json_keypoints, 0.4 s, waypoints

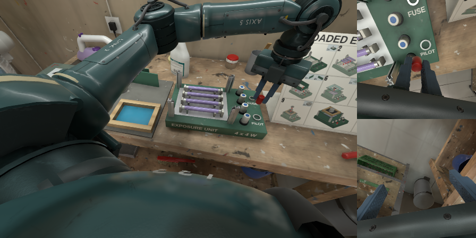R 290 -367 162, 1 -1 -100, 49 87 0, 110. L 501 34 140, 0 0 -100, -6 -100 0, 17. Base. Head 36 50. Camera 92 45 425, 52 38 -77, 59 -81 0
{"right": {"points": [288.4, -365.4, 282.2, 257.9, -423.5, 162.5, 321.2, -309.9, 161.9]}, "left": {"points": [501.4, 33.6, 260.0, 499.8, 15.4, 139.9, 502.2, 52.8, 140.1]}, "base": [0.0, 0.0, 0.000], "head": [0.628, 0.874]}

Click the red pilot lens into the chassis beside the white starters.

{"right": {"points": [288.2, -365.6, 282.0, 257.7, -423.6, 162.3, 321.0, -310.0, 161.8]}, "left": {"points": [512.1, 14.0, 206.5, 511.8, 3.8, 86.5, 513.2, 24.1, 86.5]}, "base": [-0.1, 0.1, 0.000], "head": [0.625, 0.874]}
